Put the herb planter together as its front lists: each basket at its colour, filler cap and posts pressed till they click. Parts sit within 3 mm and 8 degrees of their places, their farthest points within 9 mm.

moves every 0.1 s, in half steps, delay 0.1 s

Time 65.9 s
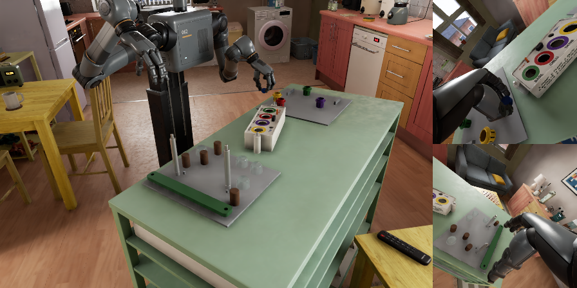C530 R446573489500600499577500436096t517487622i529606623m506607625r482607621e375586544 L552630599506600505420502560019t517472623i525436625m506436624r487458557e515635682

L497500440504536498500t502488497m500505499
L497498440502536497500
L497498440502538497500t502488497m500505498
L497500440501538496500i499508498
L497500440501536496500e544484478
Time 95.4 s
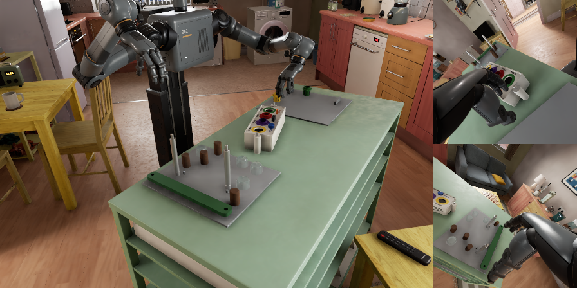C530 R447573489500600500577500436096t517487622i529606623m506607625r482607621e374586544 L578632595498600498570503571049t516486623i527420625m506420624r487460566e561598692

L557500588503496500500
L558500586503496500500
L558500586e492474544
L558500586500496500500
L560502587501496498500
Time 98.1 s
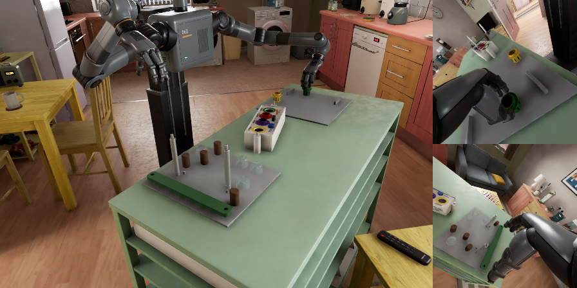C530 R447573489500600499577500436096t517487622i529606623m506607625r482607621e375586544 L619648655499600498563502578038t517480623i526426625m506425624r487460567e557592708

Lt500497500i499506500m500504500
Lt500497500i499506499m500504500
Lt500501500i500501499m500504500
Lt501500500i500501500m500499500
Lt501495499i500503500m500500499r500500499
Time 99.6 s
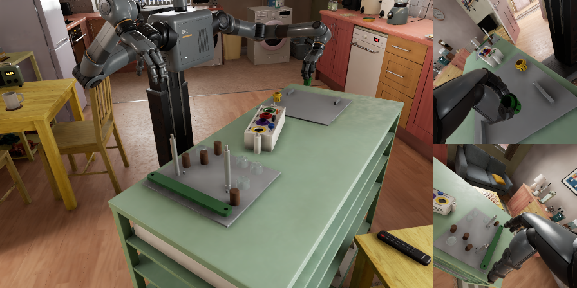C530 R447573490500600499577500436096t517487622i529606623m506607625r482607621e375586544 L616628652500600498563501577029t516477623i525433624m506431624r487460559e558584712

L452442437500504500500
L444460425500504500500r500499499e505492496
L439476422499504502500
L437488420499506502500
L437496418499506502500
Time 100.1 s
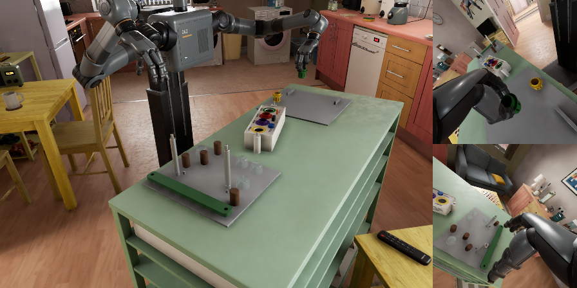C530 R446573489500600499577500436096t517487622i529606623m506607625r482607621e375586544 L601616633499600499567501575029t517477623i525432625m506431624r487458557e559583710

L437500418500504500500
L436500419500504500500
L436500419497506500500
L437500418497506500500
L437500418500504500500
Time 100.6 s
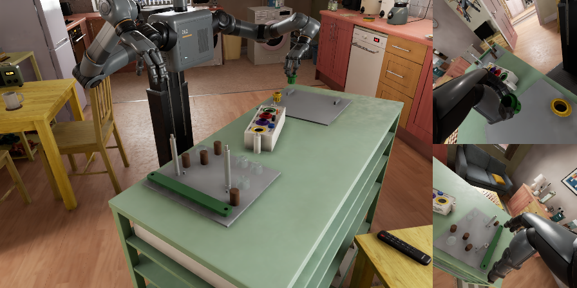C530 R446573489500600499577500436096t517487622i529606623m506607625r482607621e375586544 L583616611499600499570501571029t517477623i525432625m506431624r487458557e563589700

L436500419500504500500
L436502419497506500500e514512445
L438508419497506500500
L437516420500504500500
L442528427500504500500
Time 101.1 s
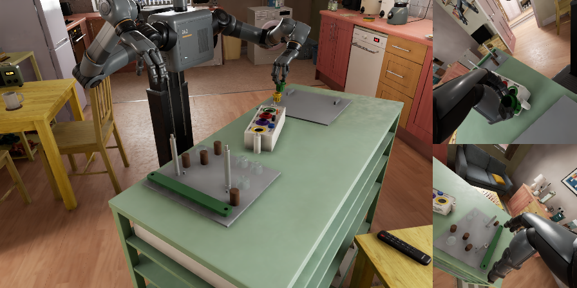C530 R447573489500600499577500436096t517487622i529606623m506607625r482607621e374586544 L566617588499600499574501568029t517477623i525432625m506431624r487458557e566593684

L451540436497504500500
L464548455
L479548474
L490538490500502500500
L497524498
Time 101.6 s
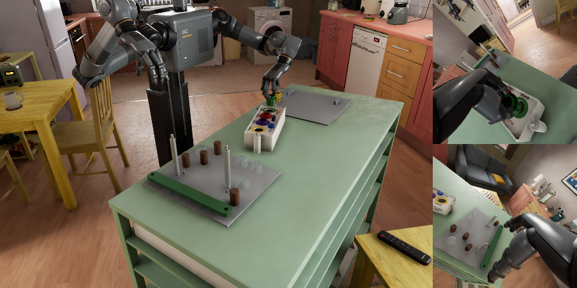C530 R446573489500600499577500436096t517487622i529606623m506607625r482607621e374586544 L555629575499600499575502566029t517477623i525432625m506431624r487458557e564599675

L500512500
hold
hold
hold
hold
L497502500497500498500
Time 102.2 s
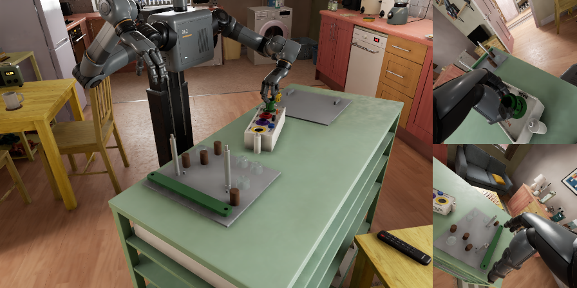C530 R447573489500600499577500436096t517487622i529606623m506607625r482607621e374586544 L555631575499600499576501565029t517477623i525432625m506431624r487458557e564599675

L496506502495500496500
L496510502
L499510502
L500510500
L500508500
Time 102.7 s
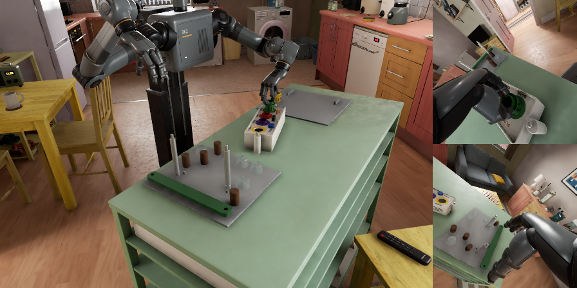C530 R447573489500600499577500436096t517487622i529606623m506607625r482607621e374586544 L555633575500600497576502565029t517477623i525432625m506431624r487458557e563600676

hold
hold
hold
L500506500
L500514500
L500524500
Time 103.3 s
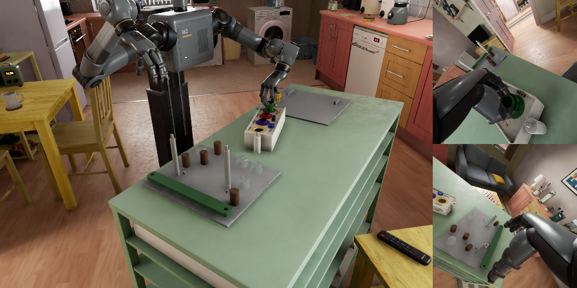C530 R446573489500600499577500436096t517487622i529606623m506607625r482607621e374586544 L555635575500600497576502565029t517477623i525432625m506431624r487458557e563601676

L501528498t500493499i500504499r500499499
L501524498t500498500i500501500m500501500r500499500
L500516500t500501500i500499500m500499500r500501500
Lt500501500m500498500r500501501
Lt500502500i500498500m500498500
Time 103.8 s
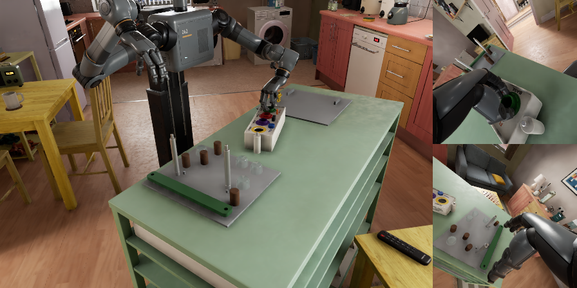C530 R447573489500600499577500436096t517487622i529606623m506607625r482607621e374586544 L555641575500600497576502565032t516479623i526431625m506429624r487458557e562603676

L500500500t500502500i500497500m500497500
Lt500504500i501494500m500496500r500500501
Lt500503500i501494500r500501505
Lm500498500r500502506
Lm500499500r500501506
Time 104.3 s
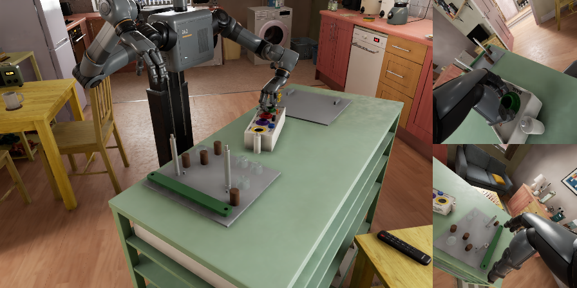C530 R447573489500600499577500436096t517487622i529606623m506607625r482607621e374586544 L555641575500600497576502565041t516483623i526424625m506425624r487459562e562603676

L500490500r500500504
L500480503t501502500i500498500m500497500r500500503
L507470518t501504500i500496500m500495500
L512464537
L519470564
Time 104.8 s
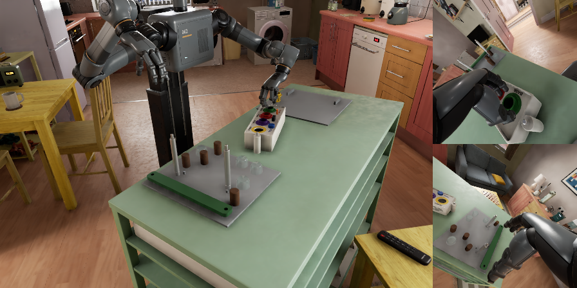C530 R446573489500600500577500436096t517487622i529606623m506607625r482607621e374586544 L556635579500600497576502565049t517486623i527421625m506420624r487460566e563600680

L528478586
L531490598502500501500
L532496604
L532500604
L533500602502500501500
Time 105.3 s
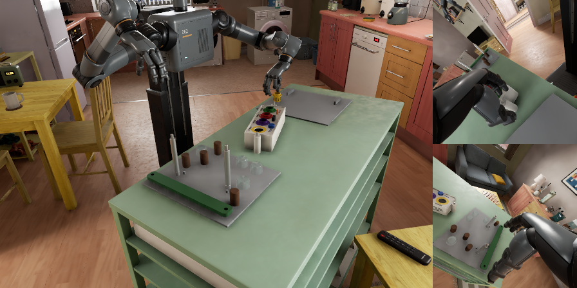C530 R447573489500600500577500436096t517487622i529606623m506607625r482607621e375586544 L565632608500600497576502565050t517487623i527420625m506420624r487460566e559594703

L533502602
L533506602503500502500
L532514601
L530526593
L523538570
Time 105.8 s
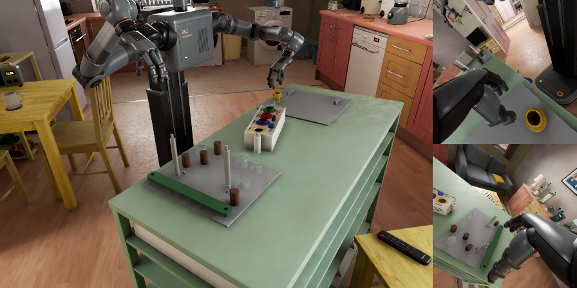C530 R447573490500600500577500436096t517487622i529606623m506607625r482607621e375586544 L573635632499600498576502565050t517487623i527420625m506420624r487460566e549585722

L515544544
L509538522
L504526508
L499512502
hold
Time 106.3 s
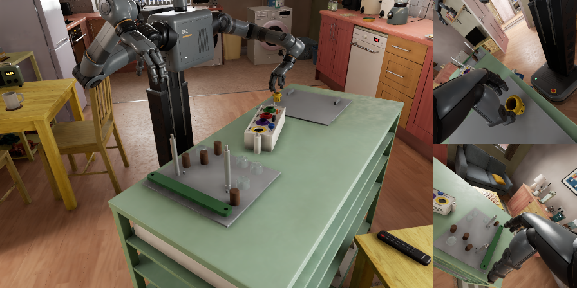C530 R447573489500600499577500436096t517487622i529606623m506607625r482607621e374586544 L575643638499600498576502565050t517487623i527420625m506420624r487460566e546586724

hold
hold
hold
L502506501
L502510501t500496500i500503500m500502500
L499516502t500497500i500501500m500501500
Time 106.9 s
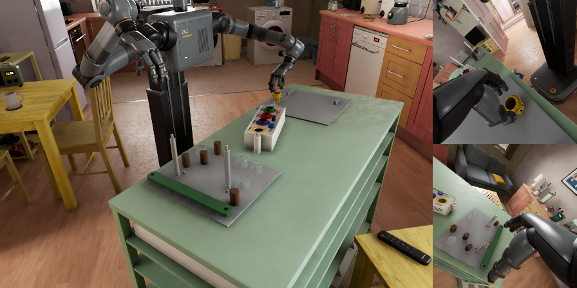C530 R447573489500600499577500436096t517487622i529606623m506607625r482607621e374586544 L575644638499600498576502565049t517486623i527420625m506420624r487460566e546586724

L499520502t500493500i500503500m500502500r500500499
L500518500t500496500i500504500m500504500r500500501
L500512500t500496500i500505500m500505500
L500506500t500497500i499506500m500504500r500500501
Lt499497500i499506500m500504500
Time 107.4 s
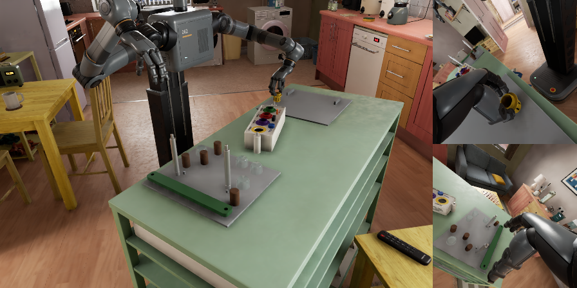C530 R447573489500600499577500436096t517487622i529606623m506607625r482607621e374586544 L575648638499600498576502565037t517479623i526427625m506425624r487460567e546588724

Lt499497500i499506500m500504500
Lt500497500i499506500m500504500
Lt500501500i500501499m500504500
Li500500499m500504500
Lt500498499i500503499m500499500
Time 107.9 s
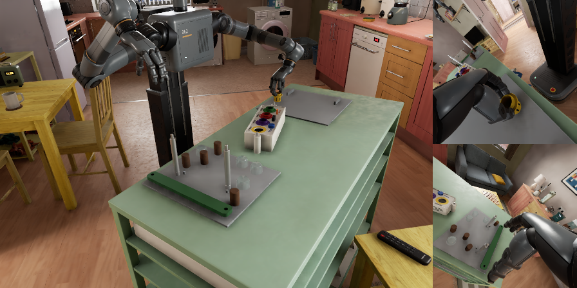C530 R447573489500600499577500436096t517487622i529606623m506607625r482607621e374586544 L575648638499600498576502565032t516480624i526431624m506430624r487460567e546588724

Lt501492499i500505500m500500499r500500499
Lr500500497
L500490500m500502499e504490501
L501478498i500505499r500500497e505484504
L499460494t501493499i500506499m500503500r500500497
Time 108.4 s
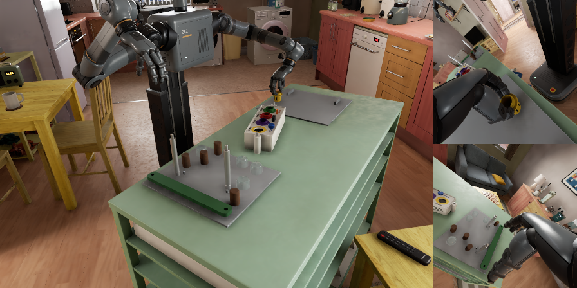C530 R447573489500600499577500436096t517487622i529606623m506607625r482607621e375586544 L575645638499600498576502565030t517478623i525432625m506430624r487460564e547586724

L497444490500498500500r500500497
L492428477500496500500t501492499r500500497
L487420458500494500500r500500497
L479428434500492500500i500506498
L474444418499488502500t501491498m500503499r500499498
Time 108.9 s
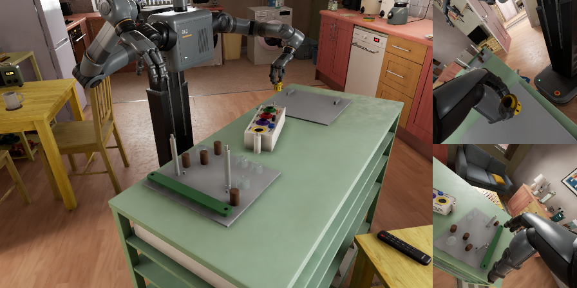C530 R446573490500600499577500436096t517487622i529606623m506607625r482607621e375586544 L572627629500600499573501569030t517478624i525432625m506430624r487460559e551582721

L470462407499486502500r500499498
L466478402500486500500t501490498i499507499
L466488399498486499500t501489498m500504499r500499499
L464496398497486500500i499507498r500499499
L464500398497486500500r500499499
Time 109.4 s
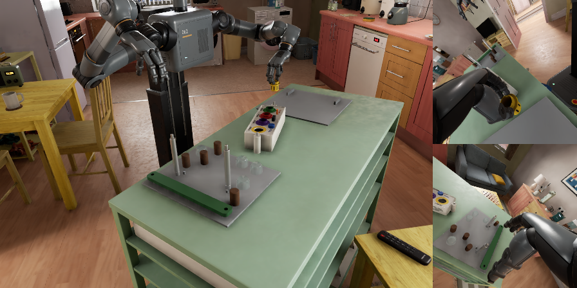C530 R447573489500600499577500436096t517487622i529606623m506607625r482607621e375586544 L563621603499600499563501578029t516477623i525433625m506431624r487458557e561588705

L465500396498486499500r500499499
L465500396498486499500
L465502396497486500500
L465502396497486500500
L466502399498486499500
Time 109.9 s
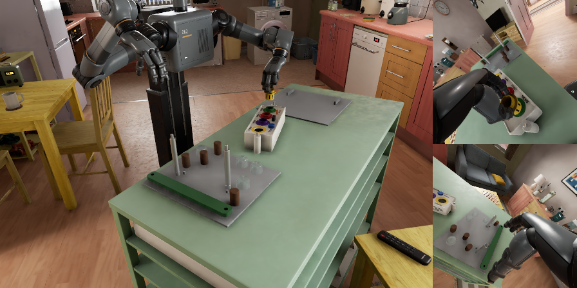C530 R447573489500600499577500436096t517487622i529606623m506607625r482607621e375586544 L552621572499600499551501586029t516477623i525433625m506431624r486457556e566595681

L466502399498486499500
L465502396497486500500
L465506396498486499500
L466510399498486499500
L469516402497486500500
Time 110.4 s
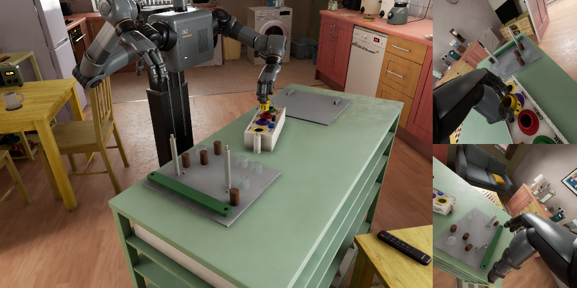C530 R447573489500600499577500436096t517487622i529606623m506607625r482607621e375586544 L544622546499600499541501591029t516477623i525433625m506431624r486457556e564596654

L471522408498488499500
L477532428498490499500
L483538450498492499500
L490534473
L497526490
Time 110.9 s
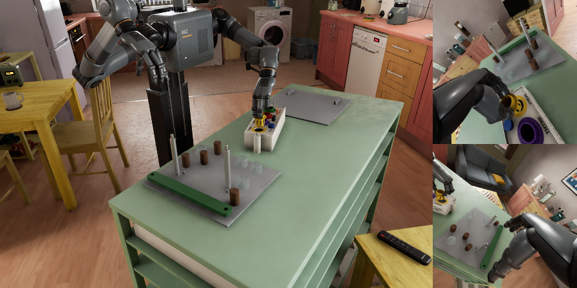C530 R446573489500600499577500436096t517487622i529606623m506607625r482607621e375586544 L538629529500600499533501594029t516477623i525433625m506431624r486457556e557597639

L501516498
hold
hold
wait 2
L497502500497500500500
L494504498494500498500
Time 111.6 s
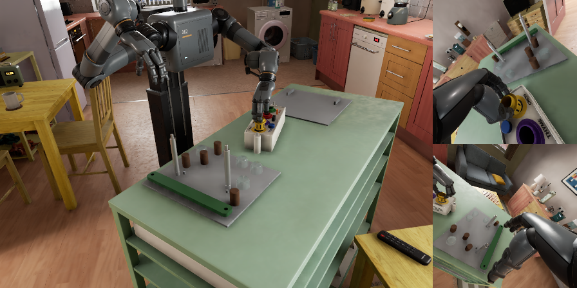C530 R447573489500600499577500436096t517487622i529606623m506607625r482607621e375586544 L538632528500600497533502594029t516477623i525433625m506431624r486457556e557598640

L496508499
L497510500
L500510500
L500508500
hold
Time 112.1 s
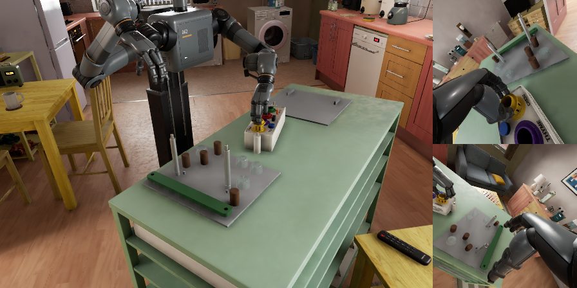C530 R446573489500600499577500436096t517487622i529606623m506607625r482607621e375586544 L537634528501600496533504594029t516477623i525433625m506431624r486457556e556600640

L500502500
hold
hold
L500506500
L500514500
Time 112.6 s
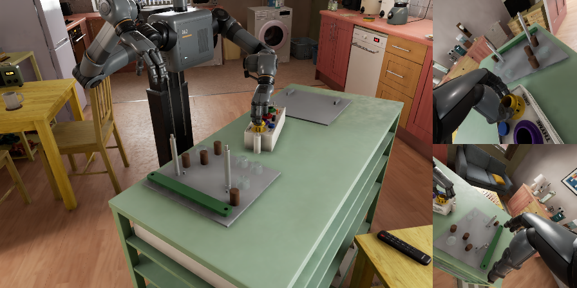C530 R446573489500600499577500436096t517487622i529606623m506607625r482607621e375586544 L537635528501600496533504594029t516477623i525433625m506431624r486457556e556600640

L500522500
L500526500t502492499i500506499m500503499
L502524501t501497500i500502500m500501500
L502516501t500501500i500499500m500499500
L500508500i500499500m500498500
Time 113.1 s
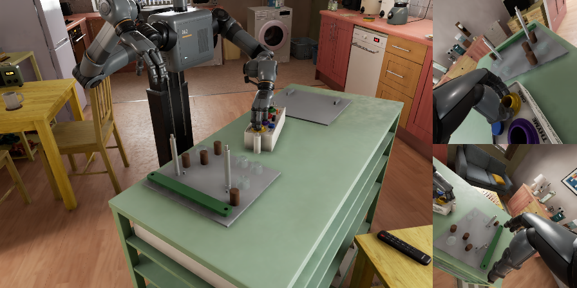C530 R447573489500600499577500436096t517487622i529606623m506607625r482607621e375586544 L537641528501600496533504594031t517479624i525432625m506430624r486457556e555602641

Lt500502500i500498500m500498500
Lt500502500i500497500m500497500
Lt500505500i501493500m500495500r500501502
Lt500503500r500501505
Lr500503506
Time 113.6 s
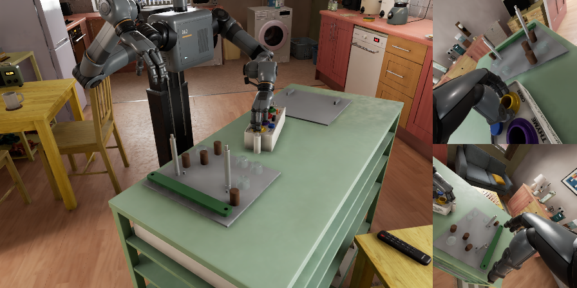C530 R447573489500600499577500436096t517487622i529606623m506607625r482607621e375586544 L537641528501600496533504594041t516483624i526425625m506425624r487458558e555602641

Lr500502506
Lr500501505
Rr501485501 Lr500500504
Rr504457493
Rr505438466
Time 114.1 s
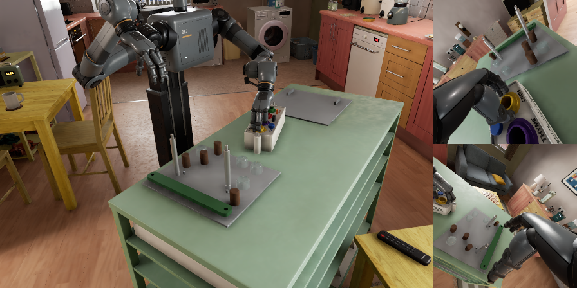C530 R447573489500600499577500436096t517487622i529606623m506607625r485576619e375586544 L537641528501600496533504594043t516483624i526424625m506424624r487460566e555602641

Rr503452449
Rr501478458
Rr500496480
Rr500499493
Rr500500496
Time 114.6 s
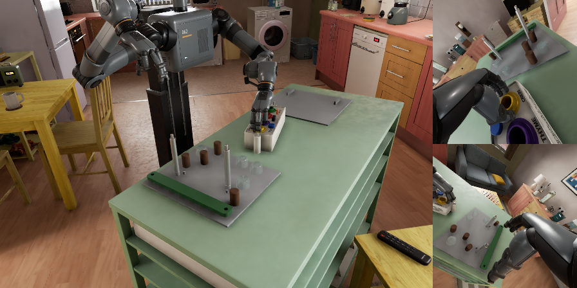C530 R446573489500600499577500436096t517487622i529606623m506607625r487540570e375586544 L537641528501600496533504594043t516483624i526424625m506424624r487460566e555602641

Re512514494
Re525530486
Rr500500499e537538480
Re543538480
Re538532483
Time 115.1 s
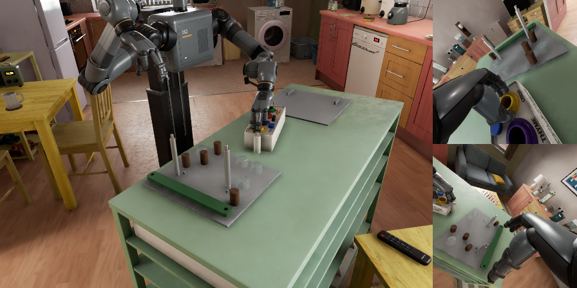C530 R446573489500600500577500436096t517487622i529606623m506607625r487540567e382593540 L537641528501600496533504594043t516483624i526424625m506424624r487460566e555602641

hold
Re509506494
hold
hold
hold
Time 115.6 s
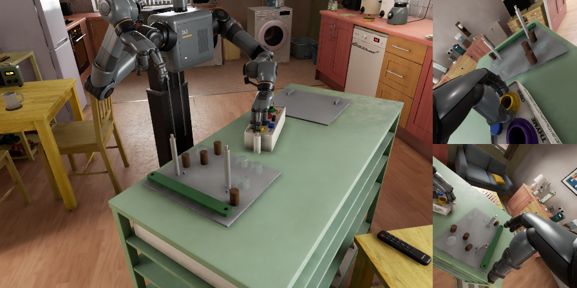C530 R446573489500600500577500436096t517487622i529606623m506607625r487540567e385596539 L537641528501600496533504594043t516483624i526424625m506424624r487460566e555602641

R506498495t500505501i500496501m500495500e496490499 L502492501
R515498486t500510502i499490501m500489500e491480496 L502480501
R528498476t500514502i499489501m500488500e498474486 L502462501
R541496466t500512501i499488500m500488500e508470476 L505448504
R557494450i499489500m500488500e517458468 L515432514e524468505
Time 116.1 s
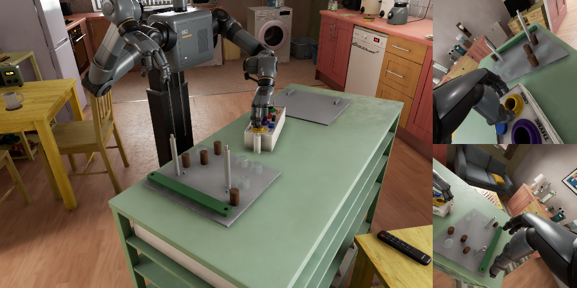C530 R452572484499600500577500436077t517500625i528593625m506594625r487540567e385590535 L538633528501600495533504594043t516483624i526424625m506424624r487460566e556600641

R570494440i499489500m500488500e520448463 L526422525
R578494436t500503498i499489500m500488500 L542426541502502501500
R579494434t500508499i499490500m500490500 L554440555502504501500
R580494433500498497500t500510500i500495500m500495500 L565458564502506501500
R580494433t500506500i500499500m500499500 L570474570502506501500
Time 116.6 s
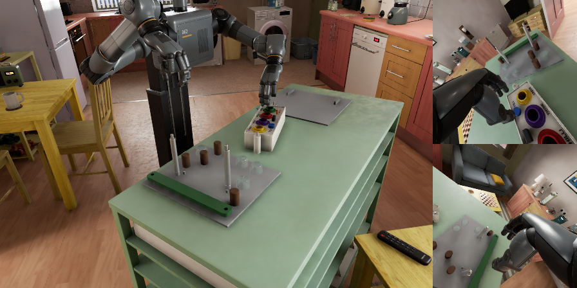C530 R472571466499600501577501437051t517510624i526577625m506577625r487540567e393573524 L550616540501600496536504593043t516483624i526424625m506424624r487460566e565592650

R580496433498500499500t500509500i500494499m500494499r500500499 L570486573502506501500
R580498430t500501500i500499500m500499500r500501500 L572496574503506500500
R580504430t500504500 L575500574503504500500
R582514434r500500501 L573502572503504502500
R578532439 L572502574503506502500
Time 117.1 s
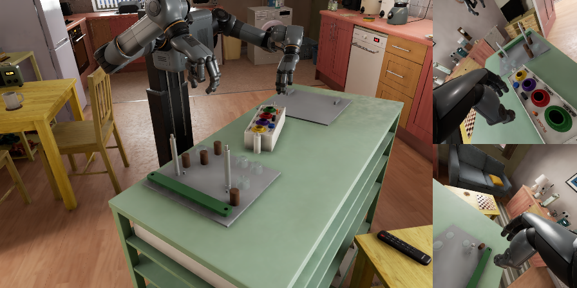C530 R493571447499600501577501436043t517516624i526576625m506576625r487541567e416565515 L569614561500600497540503592043t516483624i526424625m506424624r487460566e569591668

R569552444 L572500574503506500500
R555572456 L572500574503504500500
R541586468 L572500574503504500500
R528598479 L570500573502506501500
R518604486 L570500573502506501500
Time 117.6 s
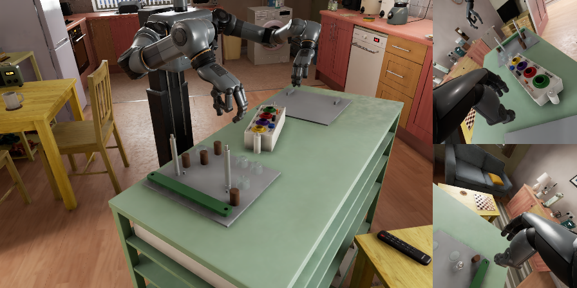C530 R506591436499600501577501436042t517517624i526576625m506576625r487540567e431572513 L589614581500600498545502589043t516483624i526424625m506424624r487460566e569588681

R510606493 L570504570503504500500
R504604498 L565506566503504500500
R502604501 L554506555503504500500
R502602501 L542508544
R500600500 L527510528500502500500
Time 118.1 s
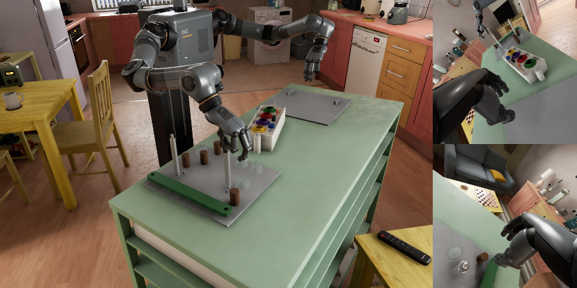C530 R507620435499600500577501436042t517517624i526576625m506576625r487540567e430584516 L605615597500600499548501588043t516483624i526424625m506424624r487460566e569585687

R502596501 L514510515
R500580500498500499500 L506506505
R499562502
R499542502
R499526502
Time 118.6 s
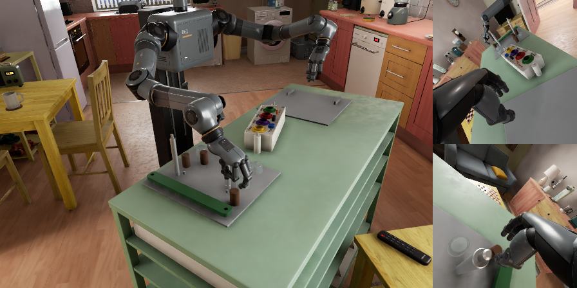C530 R507640435499600500577500436042t517517624i526576625m506576625r487540567e432591519 L607617599500600499549501587043t516483624i526424625m506424624r487460566e569585687

R500510500
hold
hold
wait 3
R498504499
R497510498t500503500i500497500m500497500
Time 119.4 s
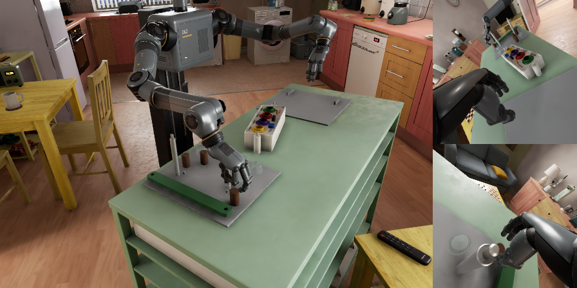C530 R507641435499600499577500436042t517517624i526576625m506576625r487540567e432592519 L607617599500600499549501587043t516483624i526424625m506424624r487460566e569585687

R498518496i500498500m500499500r500500499
R496522495500502500500t500507499i500496499m500497499r500500498
R497520498t500504500i500495500m500496500r500500499
R498514499t500504500m500495500r500500501
R500506500t500503500i500496500r500500501
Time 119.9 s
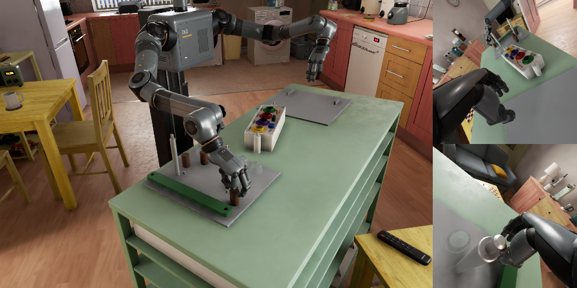C530 R506646434499600500577500436032t517523623i526571625m506572624r487540566e434593520 L607617599500600499549501587043t516483624i526424625m506424624r487460566e569585687

Rt500503500i500495500m500495500
Rt500503500i500495500m500495500
Rt500503500i500495500m500495500
Rt500499500i500500499m500495500
Rt500501500i500499500m500499500
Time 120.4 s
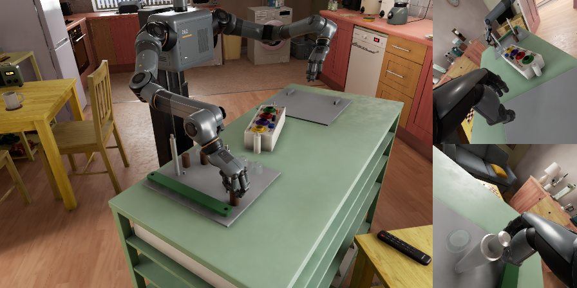C530 R506647434500600500577500436024t517525624i525566625m506566625r487540567e434593520 L607617599500600499549501587043t516483624i526424625m506424624r487460566e569585687

Rt500505499i500497499m500499499r500500499
Rt500510498i500495499m500499499r500500497
Rt500508498m500498499
R500490500r500500497
R502476501t501507499m500497499r500500497e489488494
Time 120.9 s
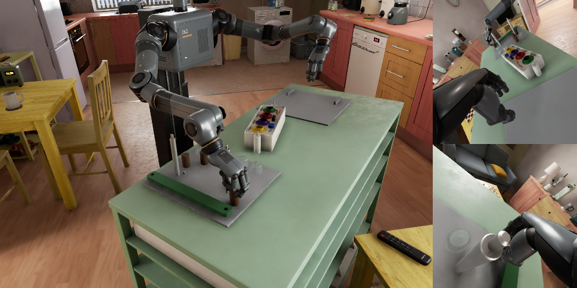C530 R506647434499600500577500436023t516526623i525565624m506565624r487540564e433593520 L607617599500600499549501587043t516483624i526424625m506424624r487460566e569585687

R502456504r500500497
R502440507500498500500r500500497
R508422516500496500500t502508498r500500497
R512408527500494500500
R522410544500490500500r500501498
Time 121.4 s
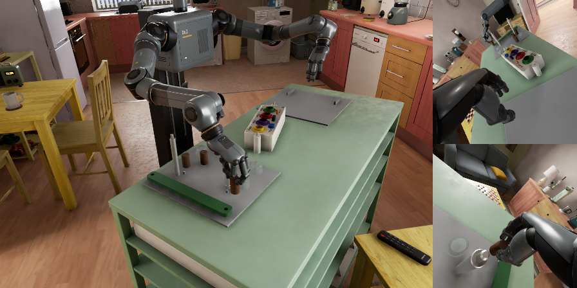C530 R508628437500600499578500438022t517526623i525566624m506565624r487540559e428587517 L607617599500600499549501587043t516483624i526424625m506424624r487460566e569586687

R533420562502486501500t501509498i500494499m500496499r500501498
R540438577502482501500t501510498
R545454586501480498500i499493499m500495499r500501499
R549472594501478498500m500495498
R552484597502478501500e502502501
